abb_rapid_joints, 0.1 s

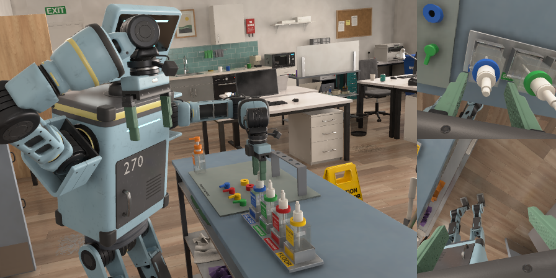R joints 146 50 -96 101 -55 112 -124, 361 -269 1335, 0 0 -100, 0 -100 0, 110. L joints 94 59 -83 119 -92 93 -75, 391 269 1034, -1 -1 -100, 71 -71 0, 51. Torso joints 505. Base. Camera 886 -922 1515, -49 84 -25, 87 48 -9
T_ROB_R: MoveAbsJ [146.0,49.9,-96.2,100.8,-54.8,111.6,-123.6], vmax, fine, tool0;
T_ROB_R: g_MoveTo 110.0;
T_ROB_L: MoveAbsJ [93.7,58.8,-82.5,119.1,-91.9,92.9,-74.9], vmax, fine, tool0;
T_ROB_L: g_MoveTo 51.5;
Set_torso [504.6];
Set_base [0.0,0.0,0.0];

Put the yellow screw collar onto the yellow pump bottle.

T_ROB_R: MoveAbsJ [146.0,49.9,-96.2,100.9,-54.8,111.6,-123.6], vmax, fine, tool0;
T_ROB_L: MoveAbsJ [96.6,60.3,-80.1,119.5,-88.1,96.3,-75.9], vmax, fine, tool0;
